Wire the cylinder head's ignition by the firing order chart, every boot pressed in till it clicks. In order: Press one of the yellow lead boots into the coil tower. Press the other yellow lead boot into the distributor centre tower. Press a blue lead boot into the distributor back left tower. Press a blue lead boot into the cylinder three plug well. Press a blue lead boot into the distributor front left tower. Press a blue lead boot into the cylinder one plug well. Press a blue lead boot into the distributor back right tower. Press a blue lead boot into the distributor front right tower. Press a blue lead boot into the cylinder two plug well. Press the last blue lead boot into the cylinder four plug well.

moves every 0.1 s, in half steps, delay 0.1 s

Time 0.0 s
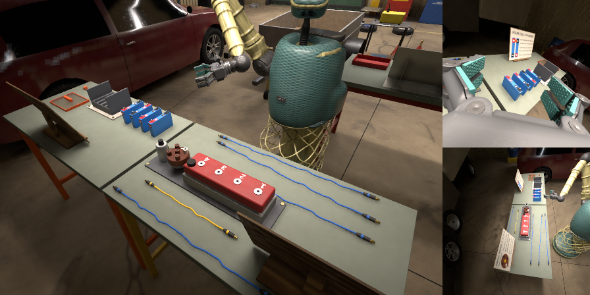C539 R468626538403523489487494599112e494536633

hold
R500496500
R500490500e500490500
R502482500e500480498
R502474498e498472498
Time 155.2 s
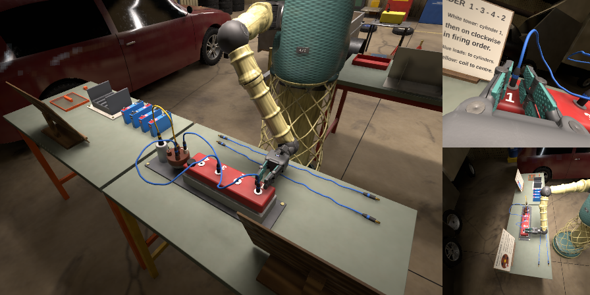C539 R536669407445501417417499555024e511566486

R520480533513472506500
R514480532513468506500
R508480533513468508500
R501482538515468508500
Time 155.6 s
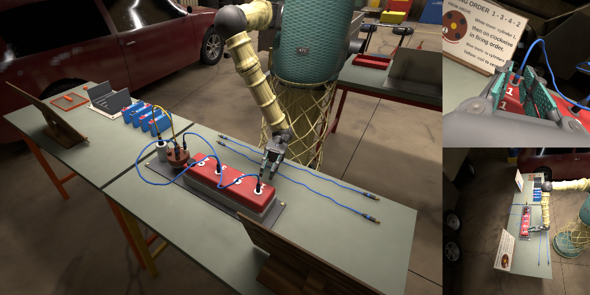C539 R540664414463508407407491536024e508554488

R495488542515468508500e489434523
R491490543515468510500
R488492545515468512500
R486492547515468512500
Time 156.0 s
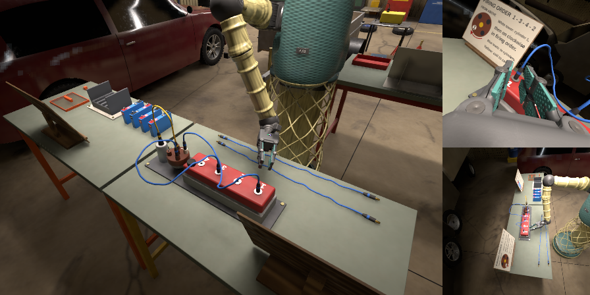C539 R539662423485517403402482512024e505540493

R484494548517468512500
R482494550516470514503e495442526
R480496552516470516500e501446524
R481496554516470516504e501448524
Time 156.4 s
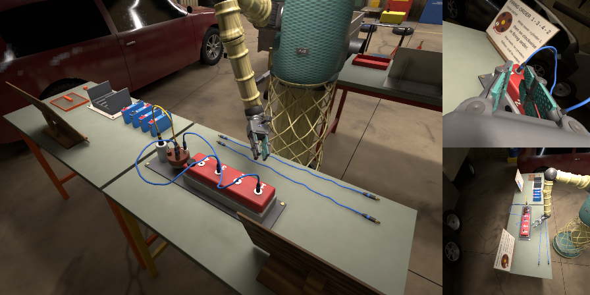C539 R536660434506528404405473486024e503528499

R477496556516472516500e501450524
R475496559516472518500e503450525
R474498563516474520500e509452523
R472498565517476522503e515452522
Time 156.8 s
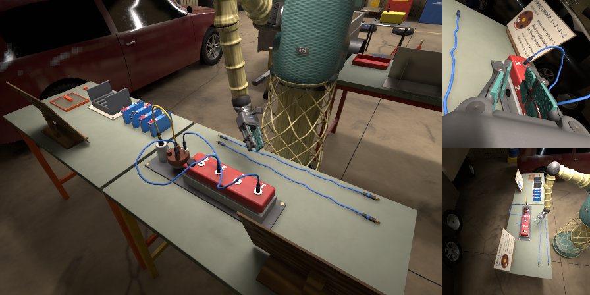C539 R531659447522541411415464462028e503517504

R470498567517476522500e520452519
R467498571517478524500e526454515
R467502577519482524500e535458512
R464506578521484527504e541462507
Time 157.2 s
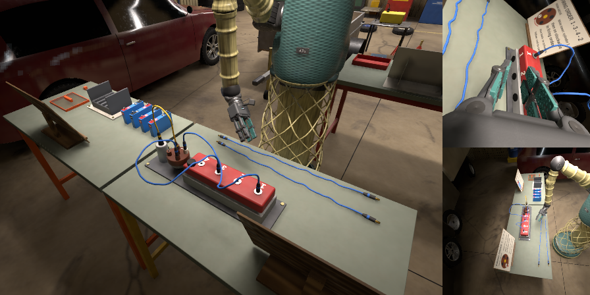C539 R524659462529555422430456443031e507507508

R462510582523488529500e548470500
R462512584523494529500e553478494
R462520584523498527500e558492483
R460528582525502527500e564506472
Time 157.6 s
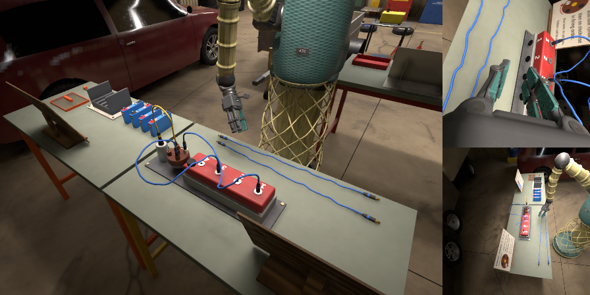C539 R516661481522572434445454430035e516500509

R463540576525508527500e567524460
R467548569525512525500e571540450
R471558557528516521500e556550452
R472564547528518520500e531550461
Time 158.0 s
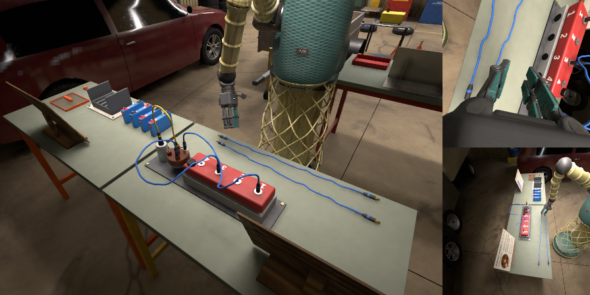C539 R508669498505585448450457425035e529505501

R476568535526522517500e518552466
R479568526524522515500e512550469
R482564514521520511500
R487558506517518508500e509548473
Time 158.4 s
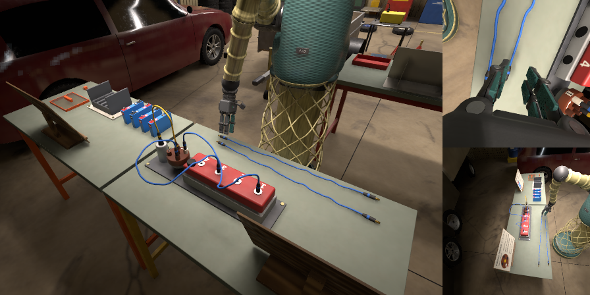C539 R503684506488593466444465425035e533516494

R490546499511512505500e494536483
R492534497508508503500e493526489
R496520498e499516494
R500508498e500510496
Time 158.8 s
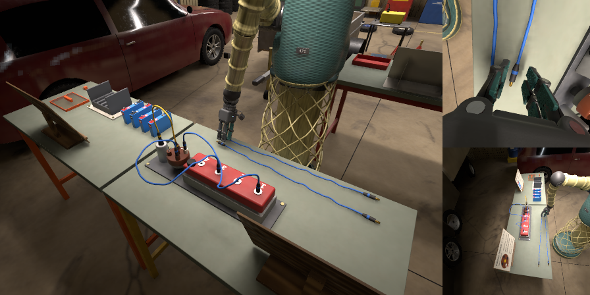C539 R500694507481595477438470428035e532524490

R500502498e500504498
R500502500e500502498
Re500502500
hold
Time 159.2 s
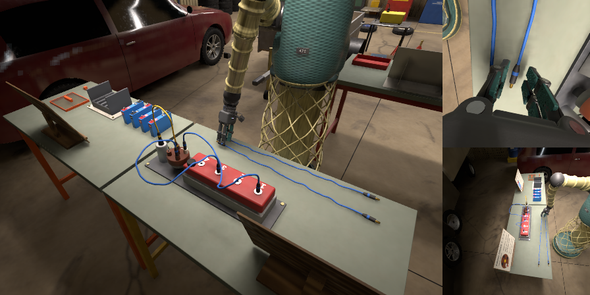C539 R500695507481596477437470428035e532526489

hold
hold
R500502500500500500493
R498506500
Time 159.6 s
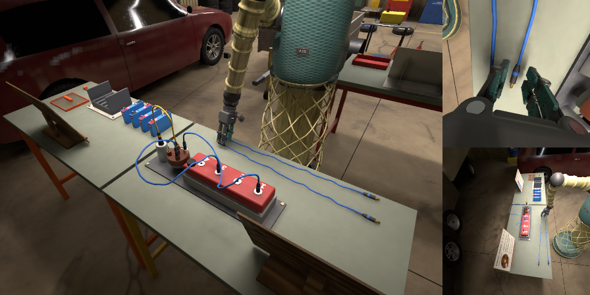C539 R500695507481596477437470428035e532526489

R498508500500498502494
R500510500
R500510498
R498510498
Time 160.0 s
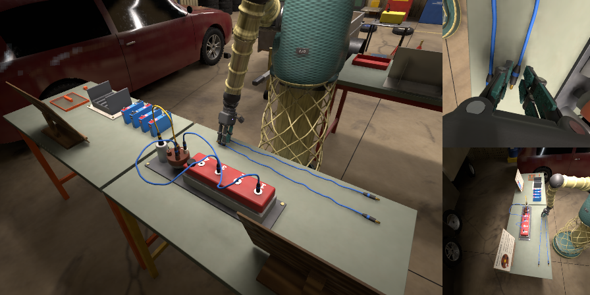C539 R499697507480595477438470427024e532528488

R498510498
R498510498
R498510498
R498510498
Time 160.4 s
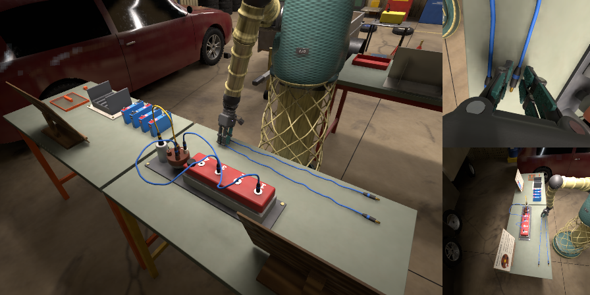C539 R499699506480595477438470427024e532530488

R498510498
R500500500
hold
hold
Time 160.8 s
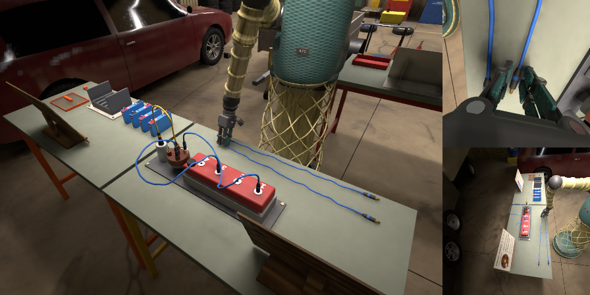C539 R499700506481595477438470427024e531531487

hold
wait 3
R500502500
R500504500500500500476
hold
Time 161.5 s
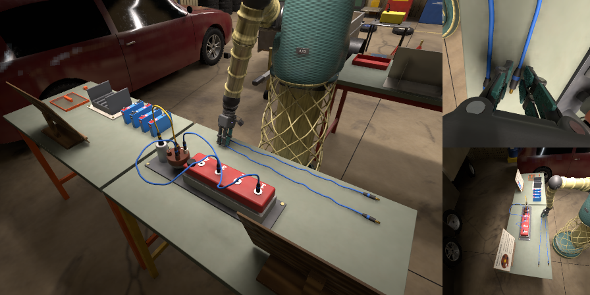C539 R499701506480595477438470427024e531531487

hold
hold
R502500502
R502492502
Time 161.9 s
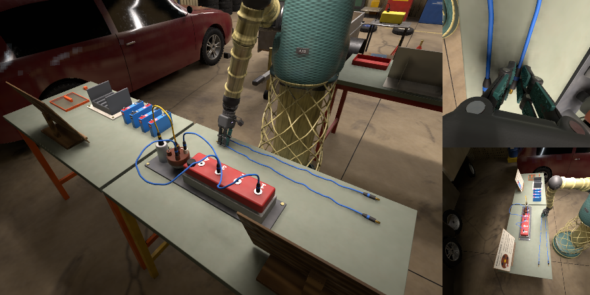C539 R499701506480595477438470427014e531532487

R502480500
R500470500
R500466500
R500464500
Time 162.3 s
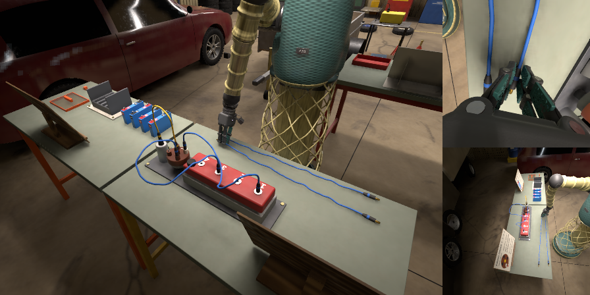C539 R499697506480595477438470427014e531527489

R500466500e510466513
R500480500e507480507
hold
hold
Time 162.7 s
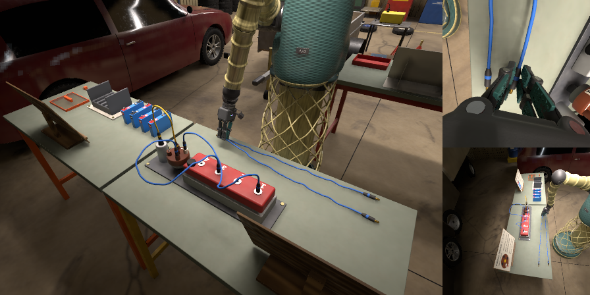C539 R499690506480595477438470427014e532520492

hold
R500494500498502500500
R498488500496506498500
R492480497490512497500
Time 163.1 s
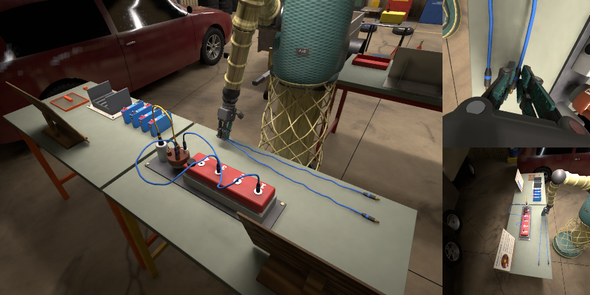C539 R499690506480595477438470428014e532520492

R486474496487516494500
R481470494483522492500
R477468493479526491500
R471470490475526493500e428476542
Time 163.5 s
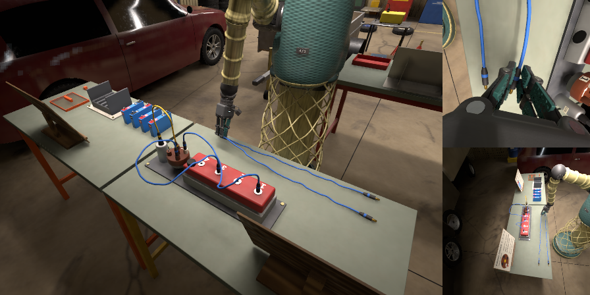C539 R496685505481594470428466439014e522514498

R467472490475526493500e428484544
R463474489473526493500e424486545
R461476489473526493500
R457478487472524495500
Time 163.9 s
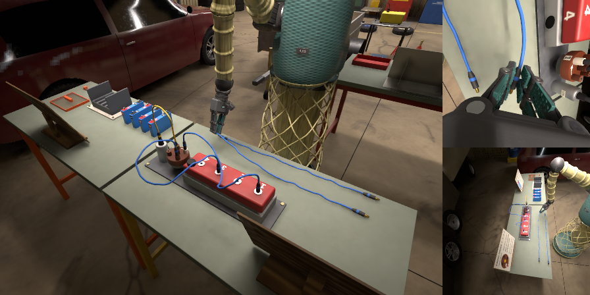C539 R489678502479588457416461462014e506509508

R455478486470522494500
R455480486468522496500
R453480486468522496500e428514548
R450480484468520496500e429518550
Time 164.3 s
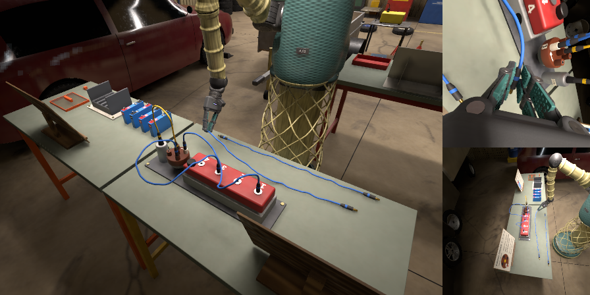C539 R479674499473578443410459487014e488509519

R450480482466518496500e425522555
R448480484466516496500e425528557
R446480481464514498500
R446480479464512498500
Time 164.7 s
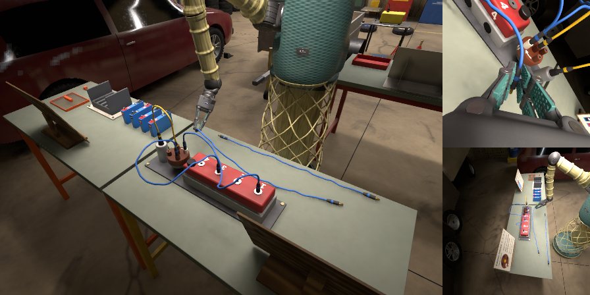C539 R467669496466563430408462510014e473513531

R446482477462508495500
R449482474462506495500e436544559
R449482470462504495500e446546550
R452484462463500493500e448550550
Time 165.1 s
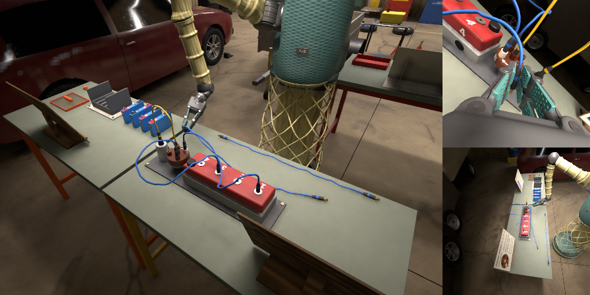C539 R455665491462543418408470527014e458522545

R457486458463498493500e447556552
R465492453463496491500e437570573
R472496448465492490500e430584592
R478498447467490490500e442586580
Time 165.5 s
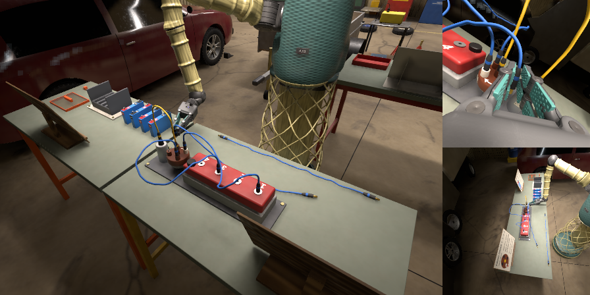C539 R445662481464521409407484533014e446534557

R484500450471490490500
R490502452479490491500
R495502457487492494500
R500502468492496497500e497524496
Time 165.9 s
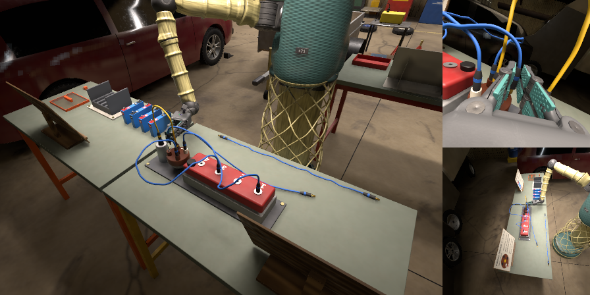C539 R440662470471503404404498529014e438549567

R499500478e493520509
R497502488e492516515
R499502492e494512513
R503500494e494510513
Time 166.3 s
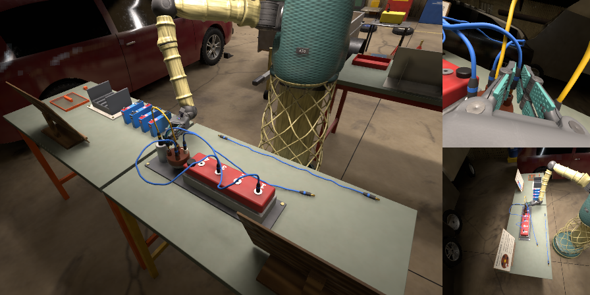C539 R439663465472500404404500528014e436554568

R502498496e497502506
hold
hold
hold
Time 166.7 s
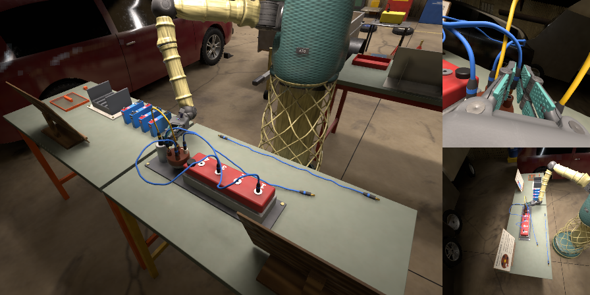C539 R439663464473500404404500527014e436555569

hold
hold
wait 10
R502502500
R502508500
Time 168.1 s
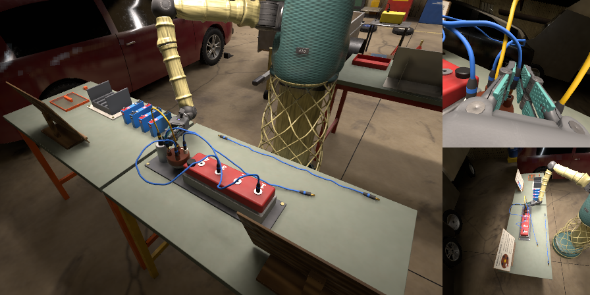C539 R439663464473500404404500527014e436555569

R500510498
R500510498
R500510500
R502510502
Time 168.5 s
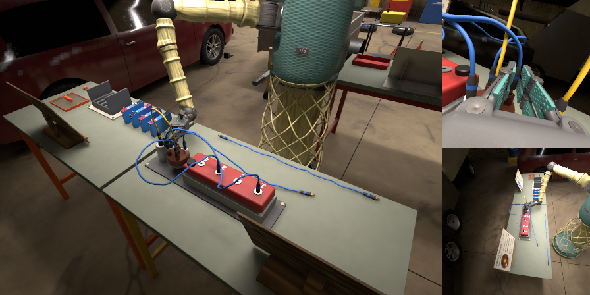C539 R439665464473500404404500527014e436556568

R502510500
R502510498
R502512498
R502512498
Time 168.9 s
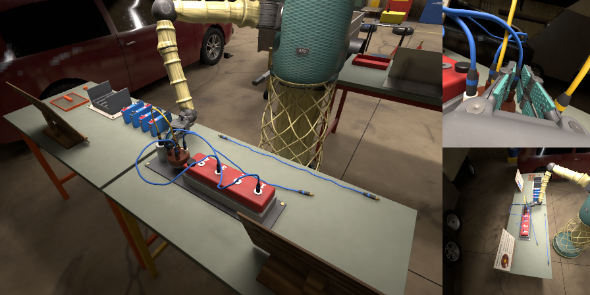C539 R439667464473500404404499527014e436558567

R502512498
R500516498
R500518498
R500522498
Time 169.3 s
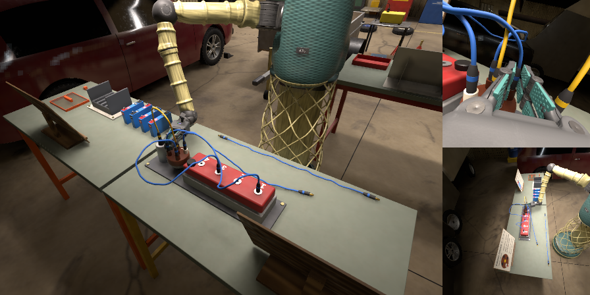C539 R439668464472499404404499528014e436560566

R500520498
R500522498
R500528498
R500504496502500498500
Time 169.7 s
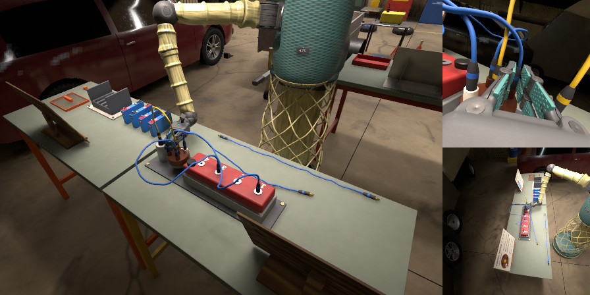C539 R439669464472498404404500528014e436562566

hold
hold
hold
R500504496
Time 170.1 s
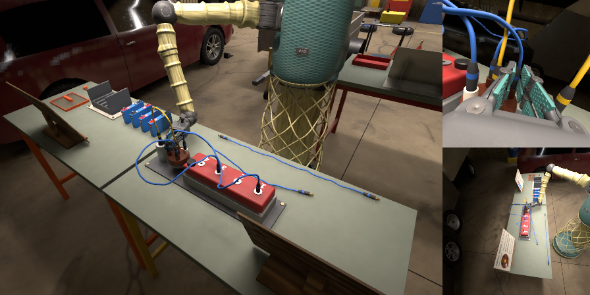C539 R439669464472499404404500528014e436561566

hold
R502502498502498500500
R502498498
R502496498
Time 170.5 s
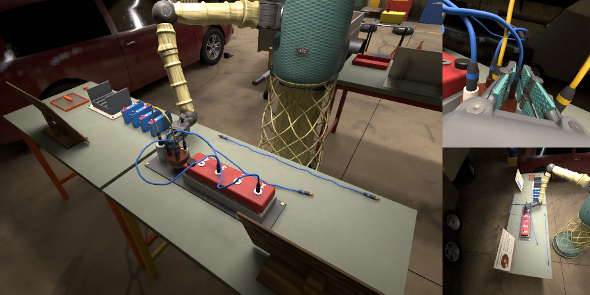C539 R439669464473499404404500527014e436561566

R502496498502500498500
hold
hold
hold
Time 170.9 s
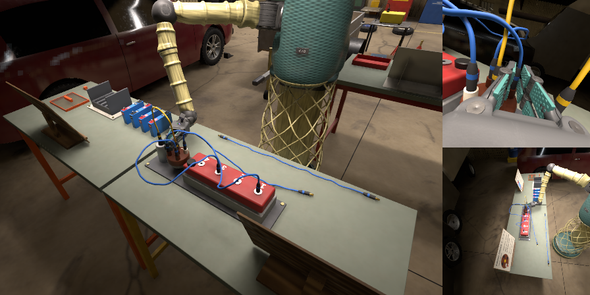C539 R439669464473501404404500527014e436560567

R502498498500500502510
hold
R503498504
R506498515
R511496528504496500500
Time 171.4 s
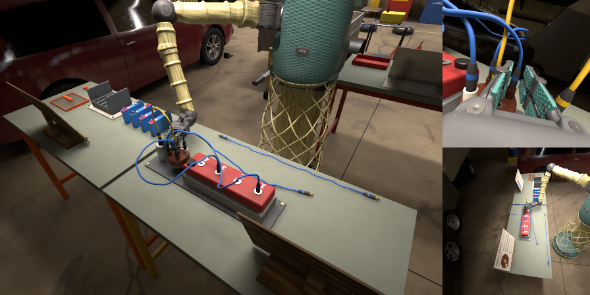C539 R439669464473500404404499527024e436560567

R514492538510494503500
R519488547515490506500
R524488551523486507500e502438531
R530488550527482509500e509424521
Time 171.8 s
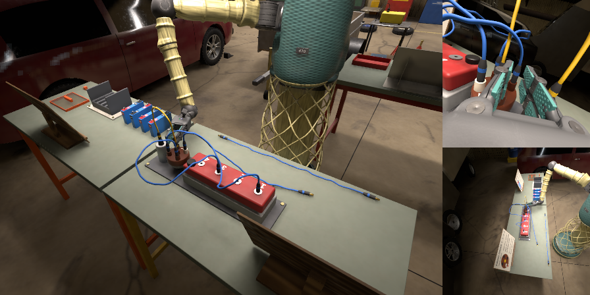C539 R442668472477506403403495523024e435554573

R539490547531482510500e520420504
R545496544531482510500
R550498538531480512504
R552500537533480512500
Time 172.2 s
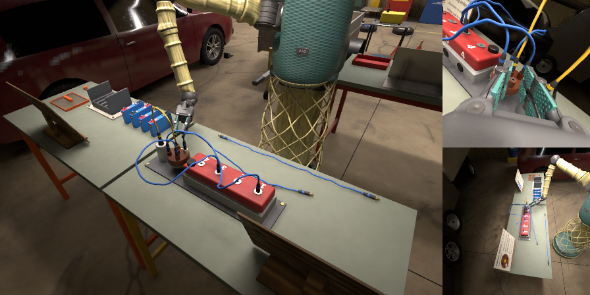C539 R450666483489526404401485508024e438537575

R552502537533480510500e541426459
R554502537533480510500e548430449
R554502535533480512503
R554504535533482512500
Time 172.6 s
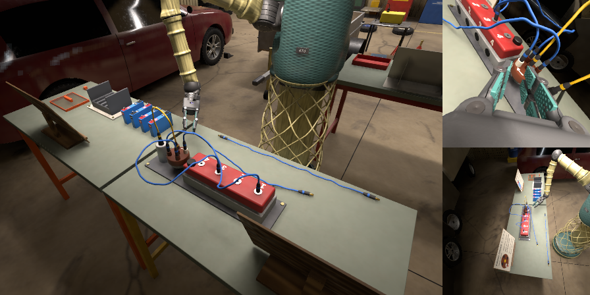C539 R461666492499548412403477488028e447522567

R554504535533482510500
R554506533533480510500e566446436
R554508533533480512504e571452428
R556510533533480512500e575458427
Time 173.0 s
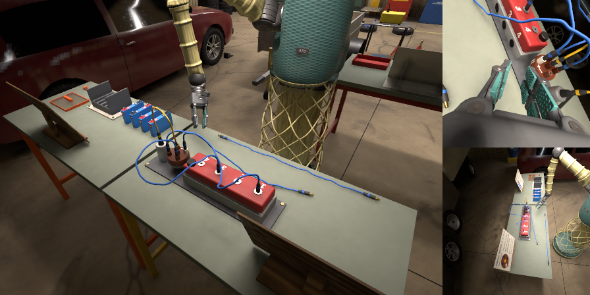C539 R473667499506568426408475469031e459509555

R556510535533480510500e580464425
R554514535533482510500
R552516535533482512500
R550522532533480512500
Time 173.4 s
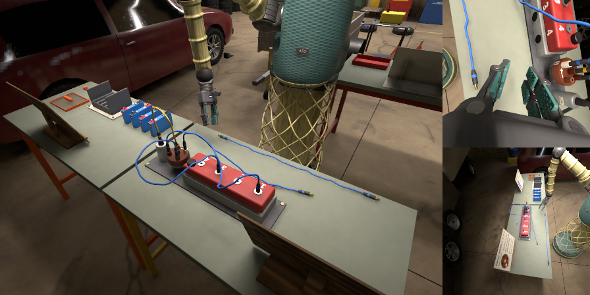C539 R485670507509583446416477451035e476501539

R547528530533480510500e585504418
R543538527533480510500
R538544523531482510500
R530550520531482510500
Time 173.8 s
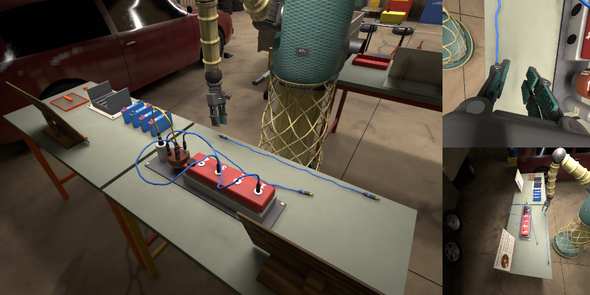C539 R495676514508595469427484434035e494502520

R522554517531482512500
R515556512527484509500e567554430
R511552507523486507500e549554444
R507544505515490506500e533546460
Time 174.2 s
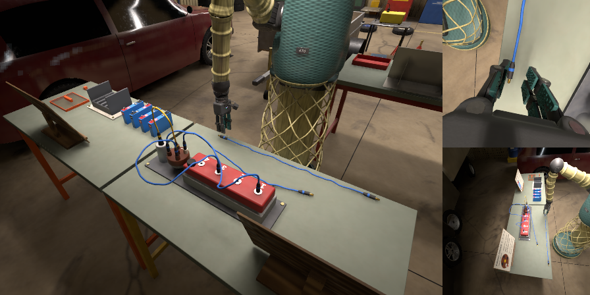C539 R500688518503600491437495423035e509512504

R504534502509494505500e521536472
R502520502e512524483
R500508500e507510491
R500504500e502506496
